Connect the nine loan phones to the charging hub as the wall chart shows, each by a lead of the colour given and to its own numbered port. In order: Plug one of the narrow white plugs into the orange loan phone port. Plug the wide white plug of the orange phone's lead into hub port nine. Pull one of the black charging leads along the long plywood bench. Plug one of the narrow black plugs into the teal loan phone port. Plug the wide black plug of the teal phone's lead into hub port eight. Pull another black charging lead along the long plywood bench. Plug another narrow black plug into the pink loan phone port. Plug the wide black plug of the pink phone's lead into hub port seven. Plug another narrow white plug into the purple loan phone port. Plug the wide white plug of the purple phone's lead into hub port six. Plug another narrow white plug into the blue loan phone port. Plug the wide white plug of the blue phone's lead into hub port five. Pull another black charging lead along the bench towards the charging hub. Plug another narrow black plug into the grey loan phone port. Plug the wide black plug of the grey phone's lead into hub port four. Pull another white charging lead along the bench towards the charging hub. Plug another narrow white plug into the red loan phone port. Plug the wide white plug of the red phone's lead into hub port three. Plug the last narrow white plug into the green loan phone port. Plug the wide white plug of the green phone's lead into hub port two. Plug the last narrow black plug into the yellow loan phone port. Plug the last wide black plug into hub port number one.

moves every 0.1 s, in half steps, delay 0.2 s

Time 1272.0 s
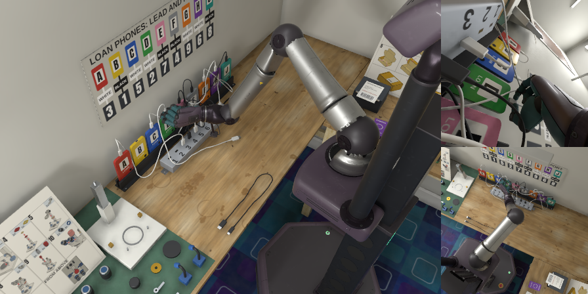C550 R454754505416496554446488417001t514535606i518557609m507545563r490543556l478542551e555679502

R507508505494482503500
R505508503498492500500
R504508501500506500500
R502508500504520497500
R502508498503524495500
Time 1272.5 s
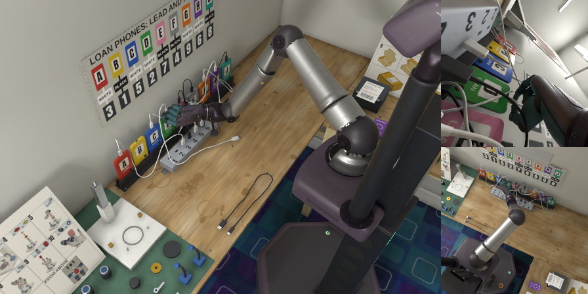C550 R454754505412496548453484413001t515536606i518557609m507545563r490543556l478542551e556681503

R502508498505512495500
R504508497505498495500
hold
R504508499502494498500
hold
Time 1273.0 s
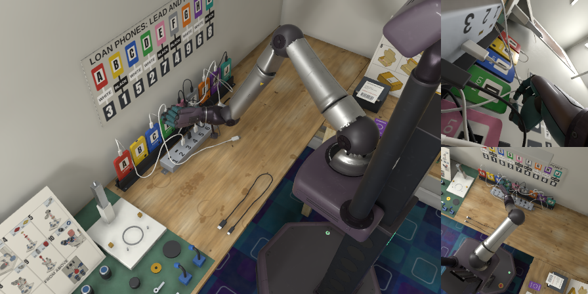C550 R454754505416496555446487417001t515536606i518557609m507545563r490543556l478542551e556680503

hold
hold
R502502500500500500500t504514492i503485490
R501498496t501505498i501494497
R501496496500500502500t500499500i500501500
R502494498500500498500t500496501i499503500
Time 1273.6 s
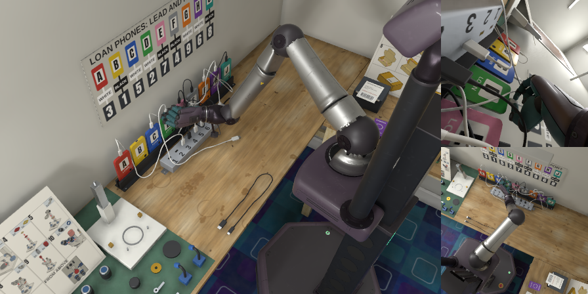C550 R454754504415496553448488416001t515535606i518557609m507545563r490543556l478542551e556680503

R496484503497502484500t500494501i499506500
R493472507492504467500t502493500i499508499m500499505r500499502l501498504
R491466508487506456500t502498499i499505498m500498507r500498506l500499503
R493470507485508452500t502500499m500498507r500499505l501498506e515406448
R497478505489506463500i500499500m499500506
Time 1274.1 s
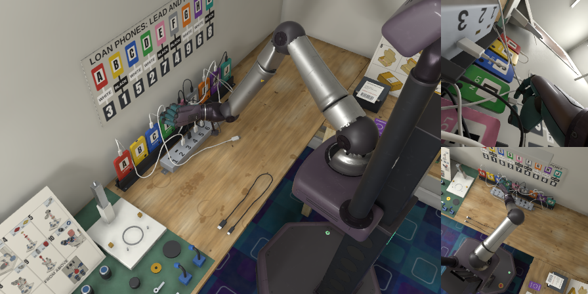C550 R453753505416503554446490416009t515530607i518563609m507545564r490543557l478541551e557675501

Ri500499500m499500505r500500502l500500503
Rt501500500r500500502l500500502
Rm500500502r500500502
Rr500500502
Rl501500501
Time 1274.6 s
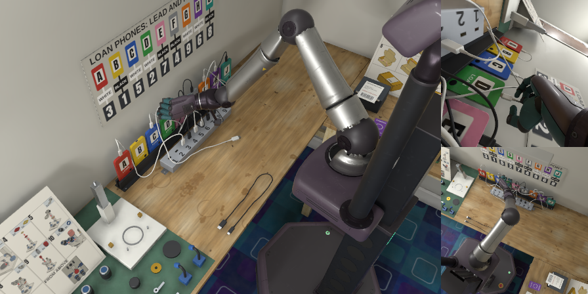C550 R452750506421525555442497418009t517529606i517565608m506543573r490541563l478540558e559662494

R502498500498500502500t500505500i501495500r500499502
R500498498494500503500
R500500498491500506500i501495500l500500501
R500500498489500508500i500495500
R502500500489500508500t500501500i500495500
R502498500491500508500t500497500i500495500
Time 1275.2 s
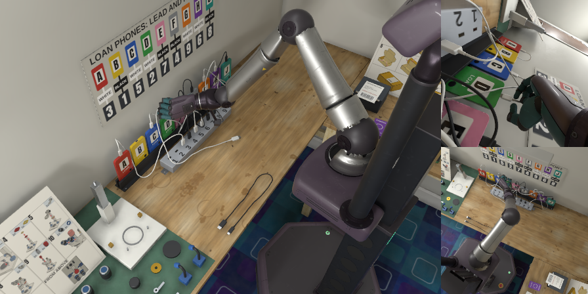C550 R452750505420526555442494419002t518534606i518560608m506543574r490540566l479539559e559663495

R504498501491500508500t500496500i501494499
R507500505491500508500i501495499
R507502507491500506500i501495499
R507506505i500495499
R505506503i500499500
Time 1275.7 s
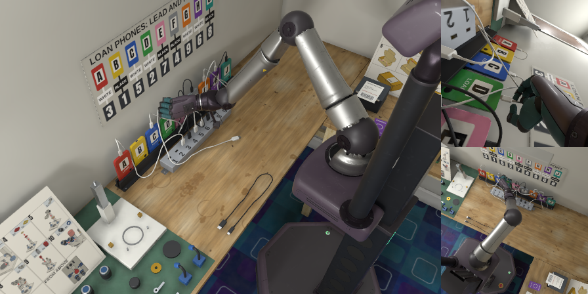C550 R452750505419525553443486419001t517531606i519553608m506543574r490540566l479539560e560666497

R505510503t500504499i500498498m500500499r500500499l500500499
R504512501t501506498i501496497m500500497r500500497l500500497
R502514498t500507497i501494496l501500497
R502516498i501494497m500500497r500500497
R502520500t500505499i501493497m500500497r500500497l501501498
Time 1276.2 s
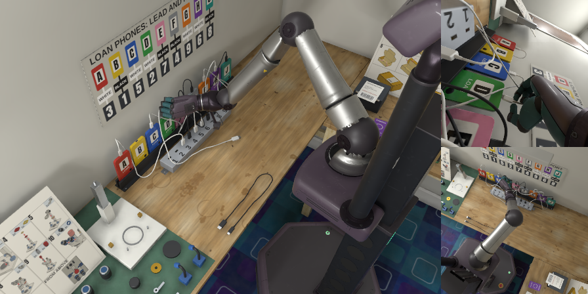C550 R452751506418525552443483420000t518534605i519551607m506544573r490540565l478539559e560667499

R504520501t501504499m500500497l501500498
Ri501493496m500500497r500500497l500500498
R508514500t501504498m500500497r500500497l500500498
R508506500i500494496m500500497l500500498
R506502501t501504499m500500497r500501497l500501498
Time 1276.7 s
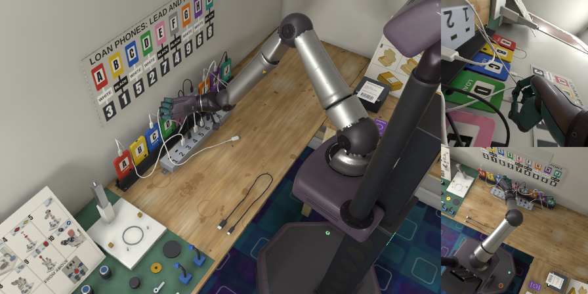C550 R452751506418524552443482420000t518538605i521548607m506544568r490540561l479540555e560668499

R506500501m500500497l500501498
Rm500501498
Rr499501499l500501499
Rm500501499
Rr500501499l500501499
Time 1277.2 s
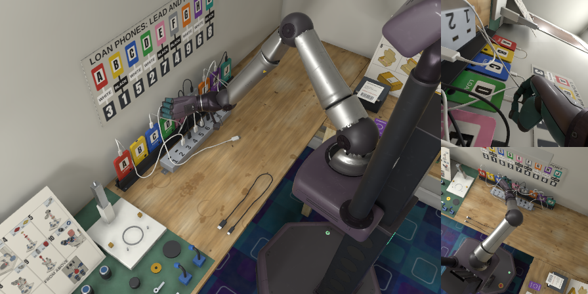C550 R452752506419525552443483420000t517539605i520548607m506544564r490541557l479541552e560668499

hold
R504500501t501501500i500498498m500500502r500500501l500499501
R504498501t501497501i499507500m500500504r500499506l501498506
Rt500494502i498513501m500499509l501498505
R504496499t500493502i498513501m500499505r500499504l501499506
Rt500495501i498511501m500500503r500500502l500499504
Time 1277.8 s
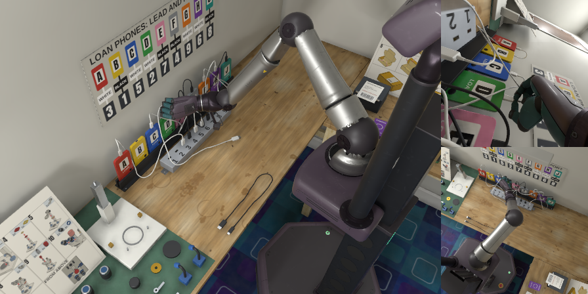C550 R453752506419525552443483420000t517537605i519552607m506545566r490541560l479540554e560668499

R504494497i499504500m500500502r500500502
Ri500501500r500500502
Rm500500502r500500502
Ri500499500m500500502r500500502
hold
Rt500501500i500499500m500500502
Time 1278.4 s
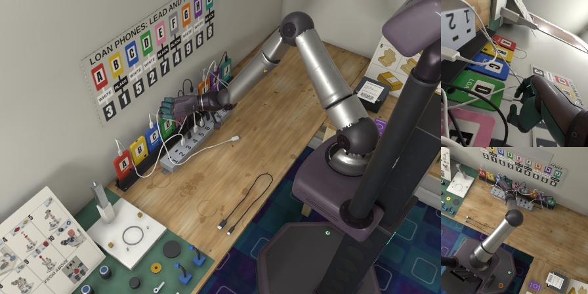C550 R453751506419525552443483420007t517531606i518563608m506544573r490541565l478539559e561667499

hold
R507496495t500497500i500504500
R518496488
R534492477502498498500
R552490465503494493500e519462484
R567482455505488485500i500499500
R580478442505482475500
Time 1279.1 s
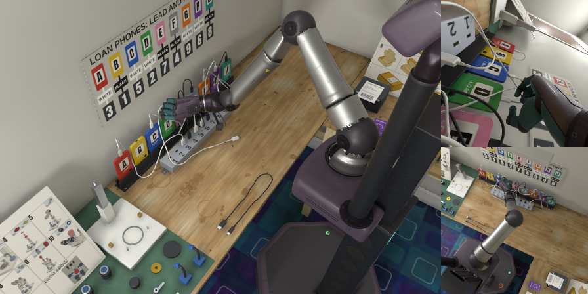C550 R456751504419526552443483419011t517529606i518566608m507544574r490541566l478539559e562666498

R591470432508478466500
R596464425511474461500
R594460419513474461500
R591458413515476462500
R583456413514482467500
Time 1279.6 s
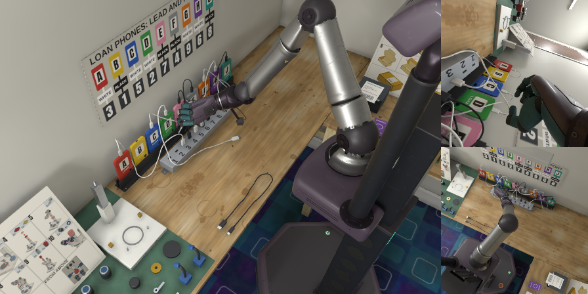C550 R472746491418539542453498412011t517528606i518565608m507544574r490541566l478539559e570650490

R573456415511486473500
R560458421507490482500
R548462432
R535472448
R521484470
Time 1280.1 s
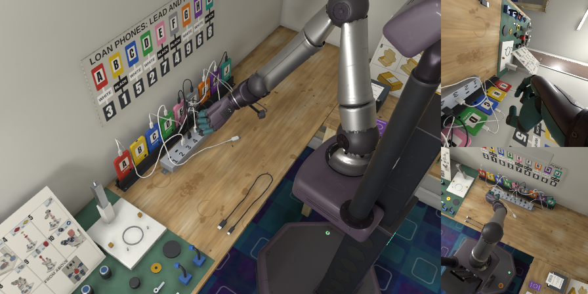C550 R487738474422551537465513407011t517528606i518565608m507544574r490541566l478539559e582633470

R510492486
hold
hold
hold
R504500499
R506502501504498497500
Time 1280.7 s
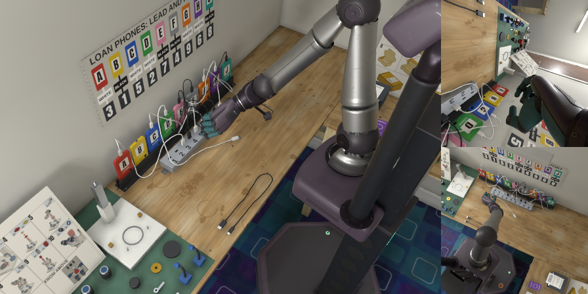C550 R491735468423552536465514407011t517528606i518565608m507544574r490541566l478539559e586629462

R509508504511494496500
R514514508519488494500
R519522513529482490500
R526530517539474489500
R530534527548468487500
R535538534558462483500
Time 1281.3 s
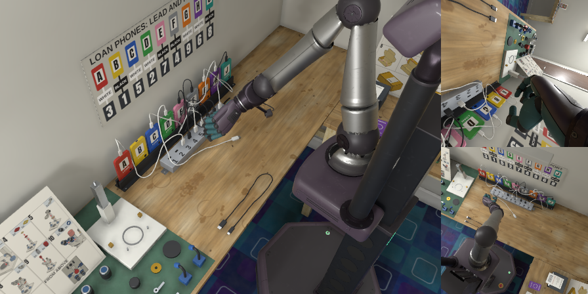C550 R493738470422551537473526407011t517528606i518565608m507544574r490541566l478539559e586629462

R537540544566456481500
R541538553574452480500
R541536563578446481500e494502503
R538530572584440480500e497502505
R534522579588436479500e495502505
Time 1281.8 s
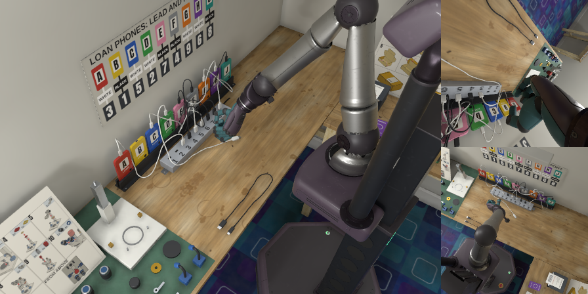C550 R499746478417544534504565424011t517528606i518565608m507544574r490541566l478539559e585629462

R528512582592432480500e494502501
R520502584592430480500e492502500
R514494583592426480500
R505486578592426482500
R497480572590424483500
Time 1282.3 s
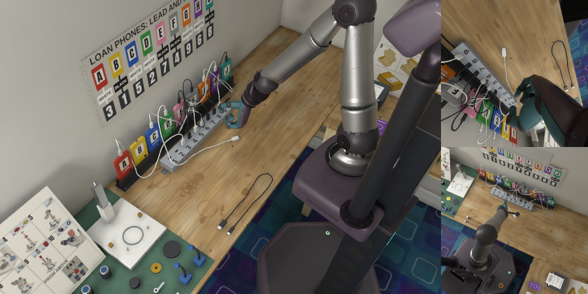C550 R505749493410539519537592486011t517528606i518565608m507544574r490541566l478539559e584630463

R492476563586426483500
R485472552582428484500e489502498
R481470540577430487500e491502498
R479468530571434488500
R479470520565438490500
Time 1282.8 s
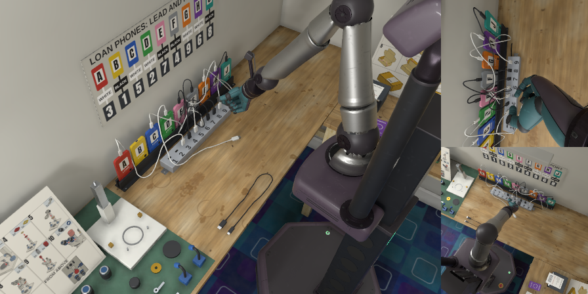C550 R503745506411546496535572560011t517528606i518565608m507544574r490541566l478539559e583630463

R482474512557444491500
R485478505549452493500e494500501
R486482503540460494500e494500501
R489486498532468496500e494500499
R494490499522476498500e496502501
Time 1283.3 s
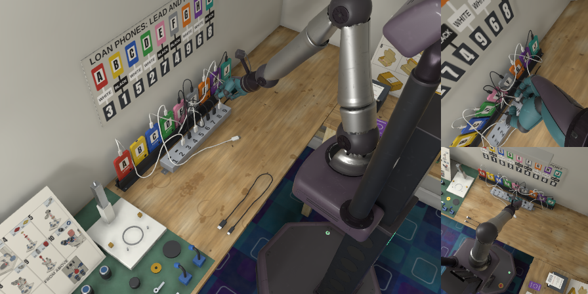C550 R499740509419557483506538592011t517528606i518565608m507544574r490541566l478539559e582630463

R498494498514484499500e498502500
R500496498
hold
hold
hold
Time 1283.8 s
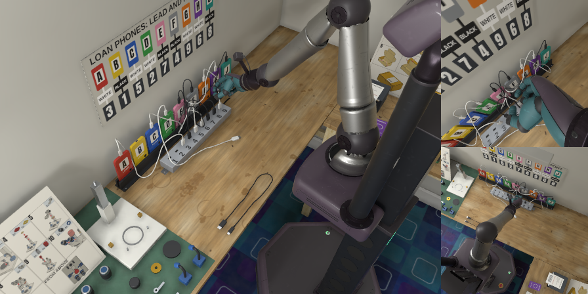C550 R498739509423560479493525597011t517528606i518565608m507544574r490541566l478539559e581630463

R502498500
R500498500502498500500
R498496500508494498500
R493492503514486499500
R487488505520478498500
R482486503528470499500
R478484502536462497500e489506508
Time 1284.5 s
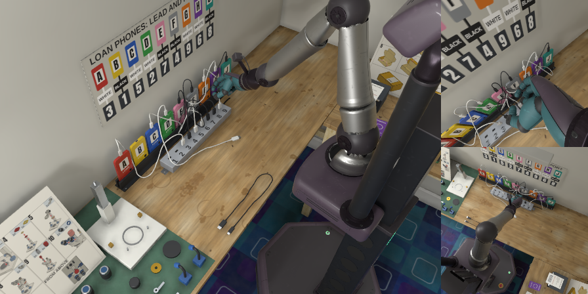C550 R497739509424562478489521597011t517528606i518565608m507544574r490541566l478539559e581631463

R473484499544454496500e485506507
R471484495550446496500e483508507
R469484490554438496500e482510512
R472488483558432495500e482510514
R475494476560426495500e480512514
